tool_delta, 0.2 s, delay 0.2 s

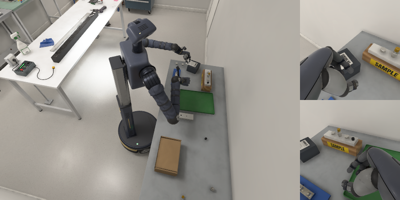R 319 1085 1020, 2 77 64, 100 0 -3, 9, tips 15 30 124, 15 64 125, 6 44 74, -10 40 66, -21 39 60. L 397 1085 1278, 38 83 -41, -73 0 -69, 8, tips 15 -31 124, 15 -63 125, 6 -44 75, -10 -40 66, -21 -39 59. Base. Camera 2126, 0 81 59, 100 -1 0

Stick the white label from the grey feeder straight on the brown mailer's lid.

R501498499500500500501t500500500i500500500m500500500r500501499l500500500 L499502498500500500501t500501500i499499500m500501500l500500500 B536499452
